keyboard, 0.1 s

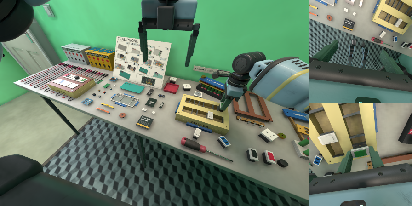R 336 377 382, 1 100 0, 39 -1 92, 43. L 32 125 310, 0 100 0, 97 0 -26, 110. Base. Head 15 44. Camera 457, 0 69 72, 100 0 0

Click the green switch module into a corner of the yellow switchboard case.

R> x10
